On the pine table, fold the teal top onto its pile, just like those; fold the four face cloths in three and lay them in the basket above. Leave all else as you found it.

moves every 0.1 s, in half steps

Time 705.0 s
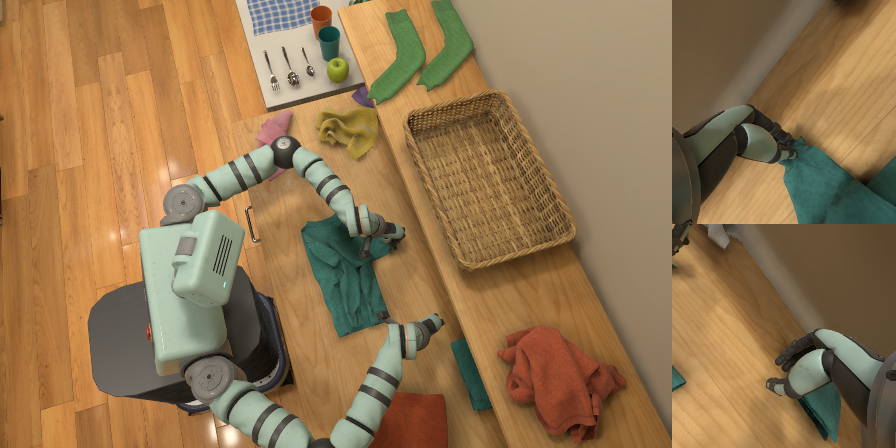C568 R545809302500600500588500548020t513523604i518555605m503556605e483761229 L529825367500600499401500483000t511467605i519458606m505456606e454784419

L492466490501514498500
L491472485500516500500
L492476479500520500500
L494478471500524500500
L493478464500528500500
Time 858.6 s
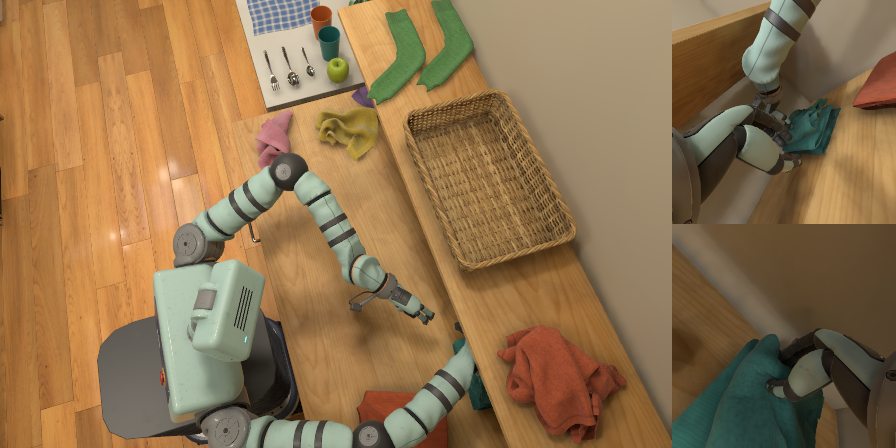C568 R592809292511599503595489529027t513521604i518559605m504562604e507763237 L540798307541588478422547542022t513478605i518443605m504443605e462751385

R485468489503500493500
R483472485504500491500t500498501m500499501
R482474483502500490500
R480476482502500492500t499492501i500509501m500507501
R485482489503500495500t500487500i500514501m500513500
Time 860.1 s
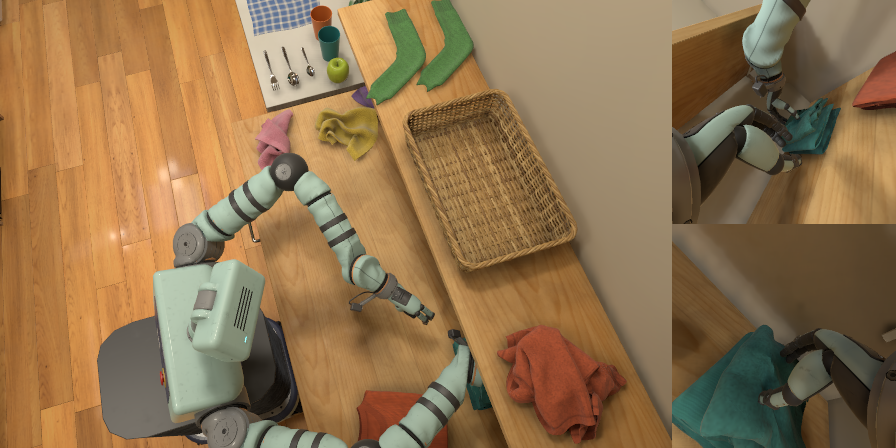C568 R587806287510599503595490529055t513505605i518574606m504573605e504759229 L540798307541588478422547542022t513478605i518443605m504443605e462751385

R494516499498500510500
R494518499498498508500
R496516500497500507500
R496514500497500505500
R496512500498500504500
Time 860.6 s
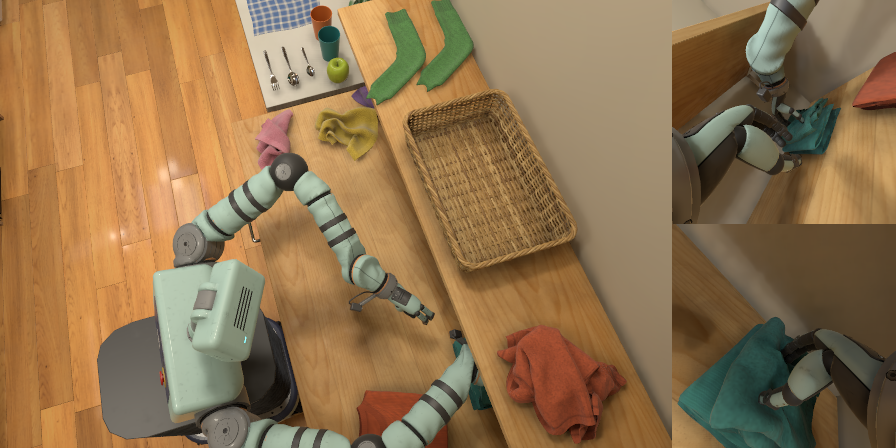C568 R586811286503600501595497530056t513505605i518574606m504573605e506762231 L540798307541588478422547542022t513478605i518443605m504443605e462751385

R498510499i500499500
R497510501
hold
hold
Rm500501500
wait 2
R496490500
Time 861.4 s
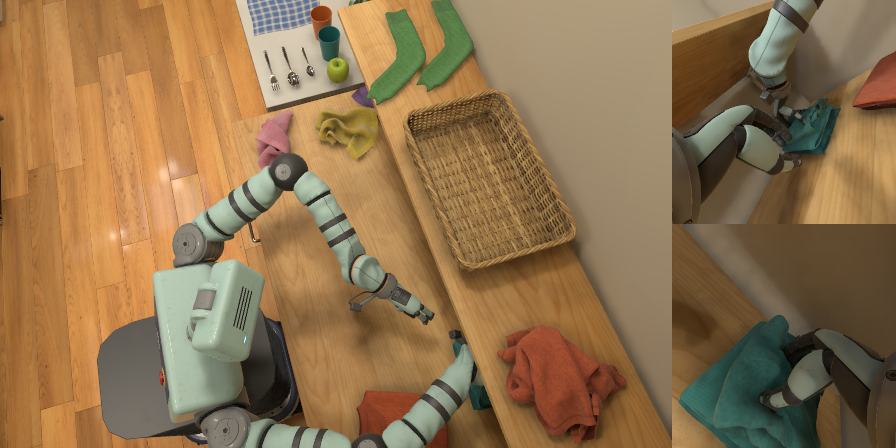C568 R587813286502600500595498530056t513505605i518574605m504574605e506763231 L540798307541588478422547542022t513478605i518443605m504443605e462751385

R496480500501500498500
R496474500503500495500i500499499
R495470502504500491500
R492468503503500488500
R487468505504500486500i500501501
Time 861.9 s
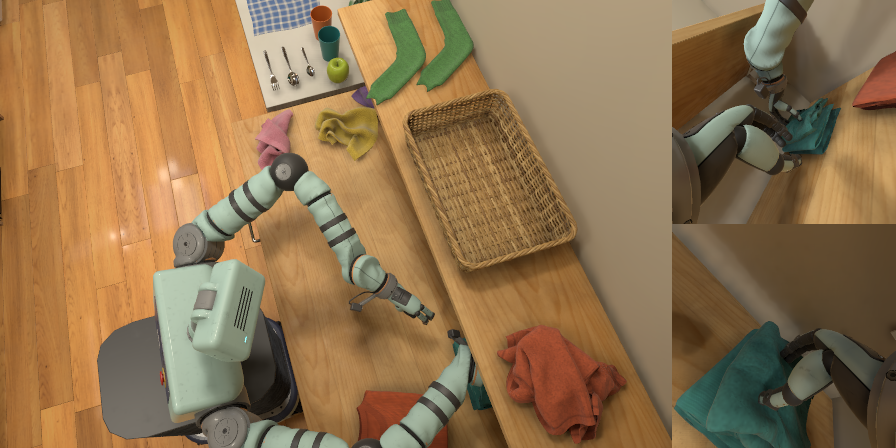C568 R586807287508600503595491530055t513505605i518573605m504574605e505760228 L540798307541588478422547542022t513478605i518443605m504443605e462751385

R484472506505500485500i500501501e492480488
R484476506505500485500
R489484506
hold
R497498501500500500500
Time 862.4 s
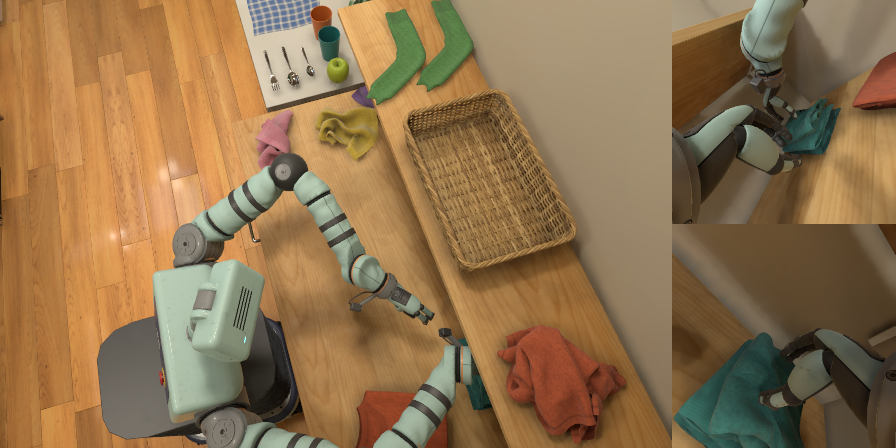C568 R584802288518598506594481529056t513505605i518574606m504574605e502755225 L540798307541588478422547542022t513478605i518443605m504443605e462751385

hold
R496496500
B500501500
B500508500
B500522500
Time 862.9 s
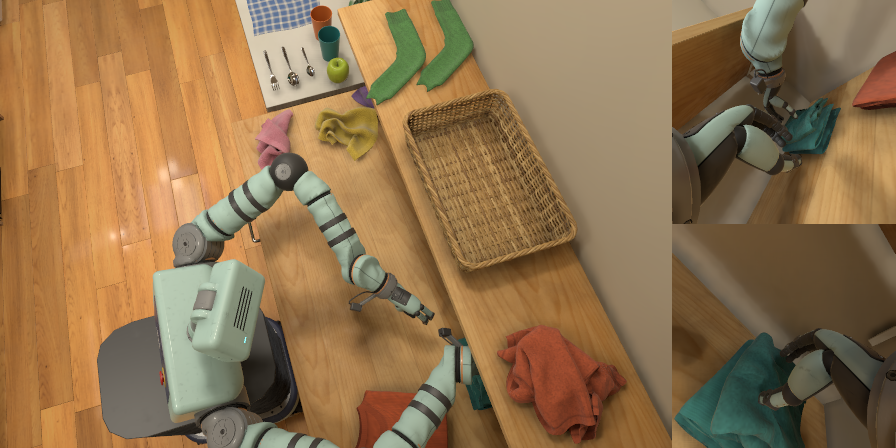C568 R584803289518598506594481529056t513505605i518574606m504574605e502755226 L540798308541588478422547542022t513478605i518443605m504443605e461751386

B500537500
B500548501
B500555501
B500556500
B499553500
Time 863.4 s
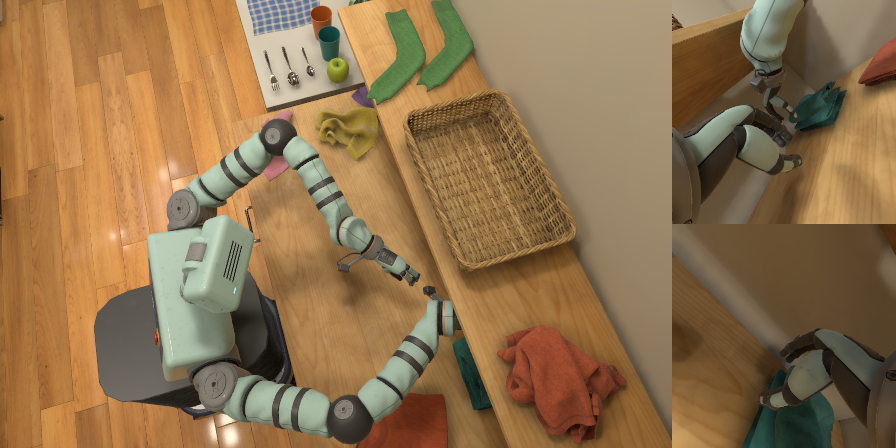C568 R576802315518598505594481529056t513505605i518574606m504574605e495755251 L532798335541588477422547542022t513478605i518443605m504443605e454751412

B499545501
B500532501
B500518500
hold
hold
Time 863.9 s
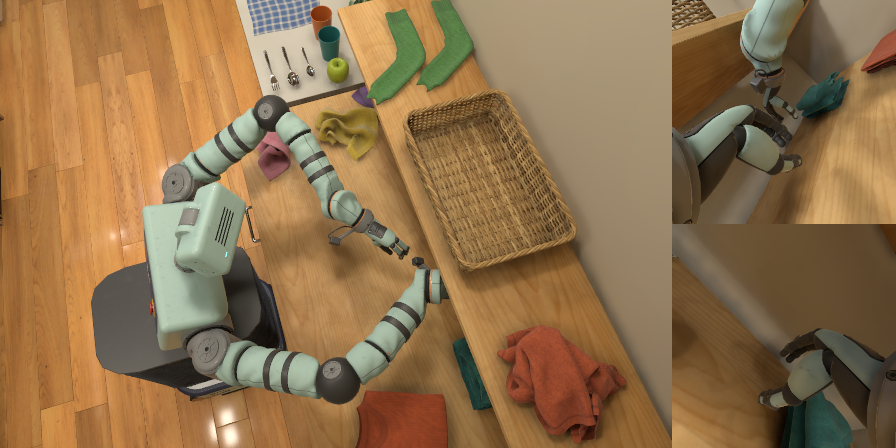C568 R572802330518598505594481529056t513505605i518574606m504574605e490755265 L528798349541588477422547542022t513478605i518443605m504443605e450751426

hold
hold
hold
hold
hold
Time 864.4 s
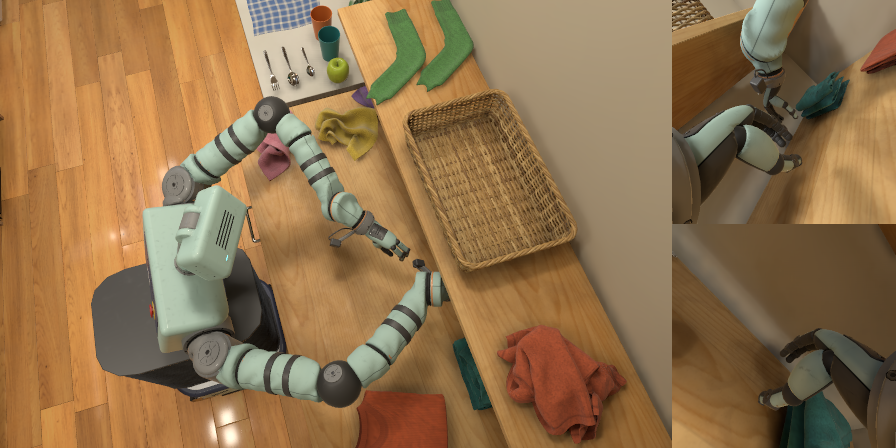C568 R572802329518598506594481529056t513505605i518574606m504574605e490755265 L528798348541588478422547542022t513478605i518443605m504443605e450751426

hold
hold
hold
R487494509500498500500t500505500i500496500m500495500 L497496521501492503500t500506500i500494500m500494500
R478494519500496500500 L498496539503484508500t500509500i500491500m500491500
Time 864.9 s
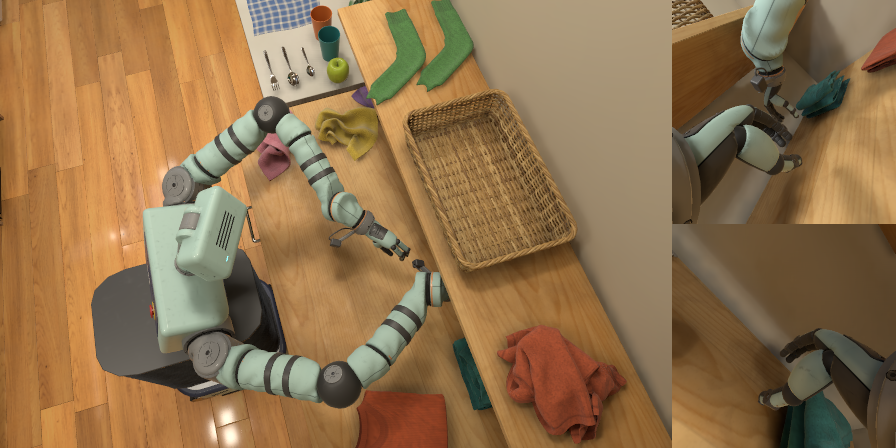C568 R571802330518598506594481530054t513506605i518573606m504573605e490755265 L528798350541589479421546540024t512479605i518442605m504442605e449750426

R474492523500496500500t500505500i500496500m500495500 L495496548504480511500
R471492524500494500500t500504500i500496500m500495500 L495496553505478509500
R468492527500494500500t500502500i500499500m500499500 L497496558504476511500
R465494528499492502500t500511499i500493499m500496499 L499496564504474511500
R463494527499490502500t500501500i500499500m500499500 L500496568504472511500e485482504
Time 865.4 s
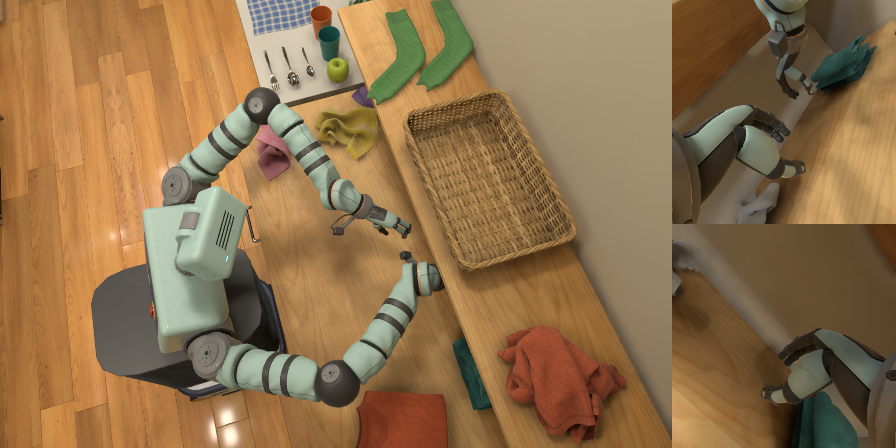C568 R564801336517598507592482535041t513513604i517567605m504567605e490753266 L528798365536593490410537523039t512486605i518434605m504434605e444745429

R462494529499490502500t500511498i500492499m500495499 L499496570504472511500e483480503
R460492530499490502500t500497500i500501500m500500501 L498494572502474510500
R460492530499488502500m500501500 L497496573500474509500
R460494530499488502500 L499496574500474509500
R458496529499486502500 L500498572500474509500
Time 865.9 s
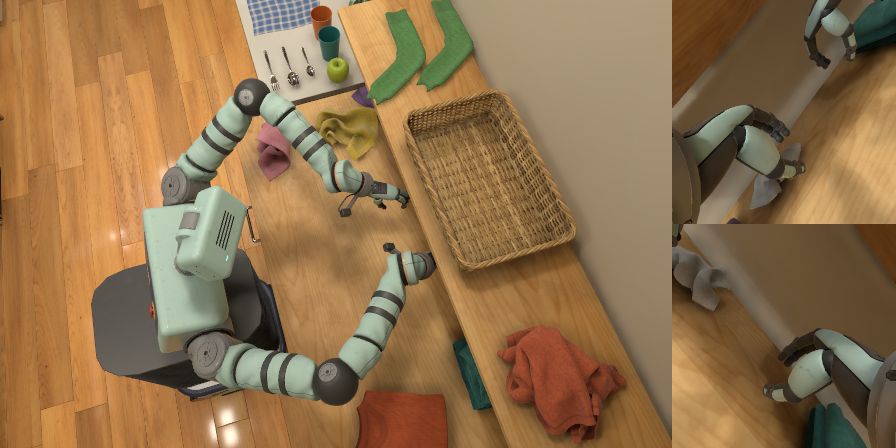C568 R554800345515599507588483545038t513514604i517565605m504565605e489751266 L528798386528596499404528500040t512487605i518434605m504434605e439741433

R459494527499486502500 L499498570501476507500
R461492526499486502500e500494509 L500496568502476505500e493498506
R463494523499484502500e500494509 L499496565500478504500e493498506
R464496521499486502500 L498496561500480504500
R467496520499486502500 L499498555500482504500
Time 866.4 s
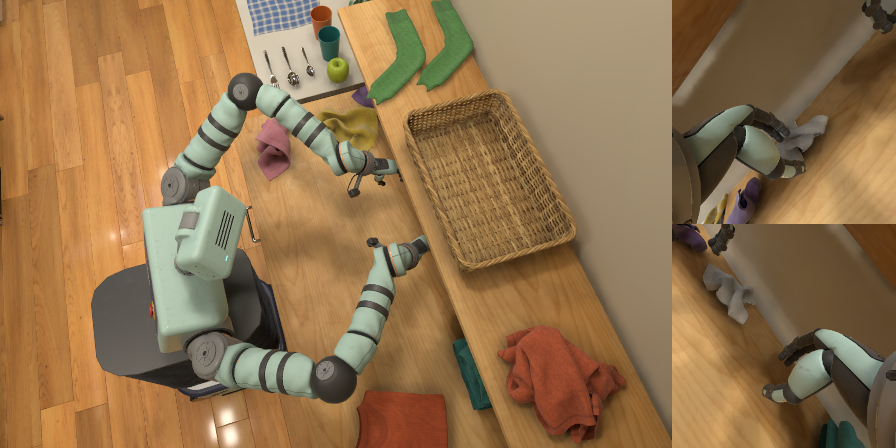C568 R544800352513599508581485557039t513513604i517566605m504566605e488749267 L529798404522597504405522479040t512487605i518434605m504434605e435740436

R473494516499488502500 L499498546499486502500
R483496508 L499498526499492502500
L498496508
hold
hold
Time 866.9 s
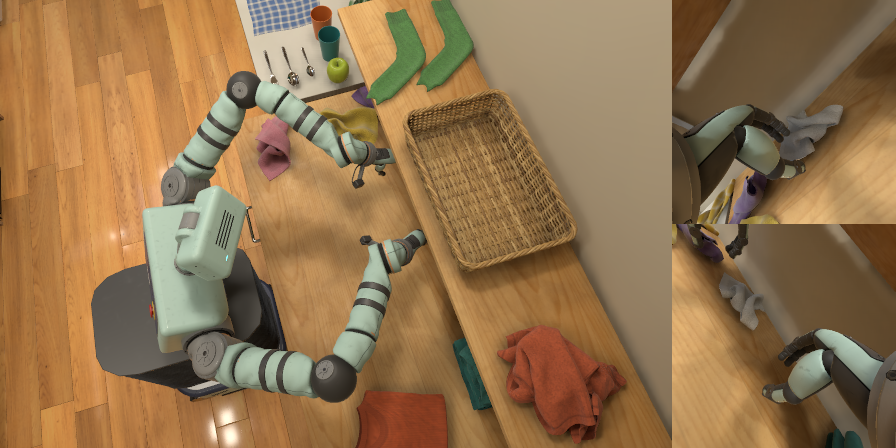C568 R540800354511599508578486561039t513513604i517566605m504566605e488749268 L529798411520598505406520472040t512487605i518434605m504434605e434741438

hold
hold
R500498500
hold
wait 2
L508502517500502500500t500498500i500501500m500501500
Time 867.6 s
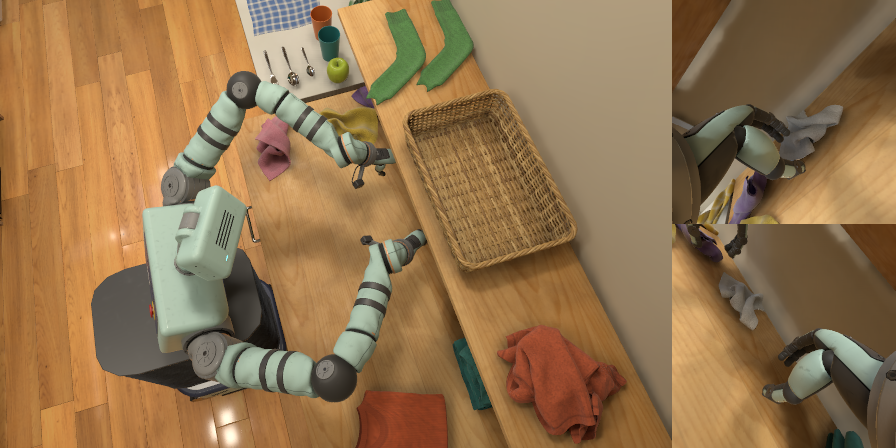C568 R540800354511599508578486561039t513513604i517566605m504566605e488749268 L529798411520598505406521472040t512487605i518434605m504434605e434741438

L519508535500506500500t501491499i500504500m500502500
L526512545500508500500t500497500i500502500
L527514547500508500500t500495499i500503500
L527516547502508501500t501487497i500509498m500505499
L528518548501508503500t500499500i500501500m500500501
